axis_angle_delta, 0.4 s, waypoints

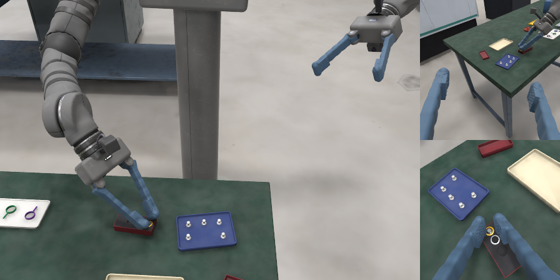R 707 -2 37, 34 63 -70, 88 -48 0, 13. L 433 380 243, 79 -51 -34, -60 -74 -29, 124. Camera 1200 181 639, -78 -9 -62, -12 99 0

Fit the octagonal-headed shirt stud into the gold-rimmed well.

right position: -1.6 -3.2 5.0; rotation: 0.51 -0.62 0.59 0.3; gripper: 5.3
